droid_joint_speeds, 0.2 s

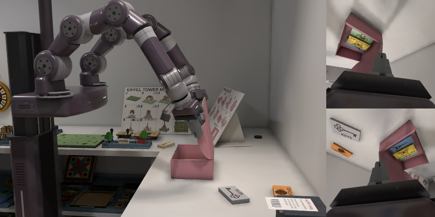R joints 5 40 22 86 -115 -23 57, 573 -152 943, 37 33 -87, -83 53 -15, 2. L joints 5 39 24 86 -114 -24 55, 567 152 943, 36 -34 -87, 84 53 14, 2. Torso joints 763. Base. Camera 680 -1350 1208, -19 97 -15, 98 19 -2

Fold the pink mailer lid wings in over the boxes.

[-0.23, -0.81, 1.18, -0.06, 2.06, 0.56, -0.89, 0.97, -0.20, -0.79, 1.16, -0.07, 2.04, 0.51, -0.88, 0.97, 0.000, 0.000, 0.000, 0.00]
